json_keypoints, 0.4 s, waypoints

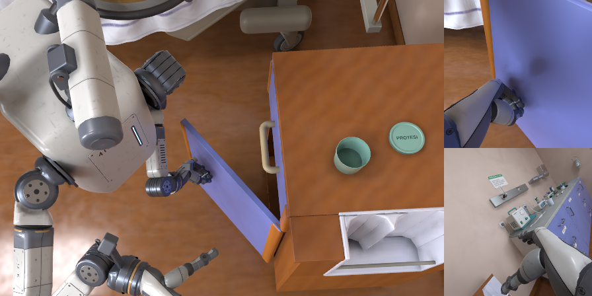R 481 -72 1060, 50 85 -18, 86 -46 22, 96, tips 15 -12 123, 21 106 124, 4 106 125, -13 107 122, -28 104 102. L 165 178 445, 61 38 -70, 74 -59 32, 0, tips 15 -42 123, 21 -53 125, 4 -52 124, -12 -51 122, -28 -53 110. Camera 556 -119 1882, -28 26 -92, 74 67 -3
{"right": {"points": [420.3, -173.5, 1081.5, 430.8, -45.1, 1047.4, 530.4, -98.9, 1072.8], "thumb": [14.9, -12.0, 123.1], "index": [21.1, 105.6, 124.2], "middle": [3.9, 106.3, 125.3], "ring": [-12.5, 106.7, 121.6], "little": [-28.1, 104.3, 102.2]}, "left": {"points": [92.6, 132.5, 528.6, 172.8, 171.7, 447.8, 158.1, 183.6, 441.4], "thumb": [14.7, -42.4, 123.1], "index": [21.3, -53.0, 125.1], "middle": [3.8, -52.2, 124.4], "ring": [-12.4, -51.0, 122.0], "little": [-28.0, -52.8, 109.6]}}

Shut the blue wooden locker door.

{"right": {"points": [420.2, -173.5, 1081.5, 430.8, -45.2, 1047.4, 530.4, -99.0, 1072.8]}, "left": {"points": [133.3, 185.8, 494.9, 203.6, 246.2, 418.0, 187.1, 259.1, 415.9], "thumb": [15.9, -44.6, 122.9], "index": [21.0, -51.0, 124.3], "middle": [4.0, -50.9, 124.5], "ring": [-12.4, -51.5, 122.0], "little": [-27.9, -52.8, 109.6]}}
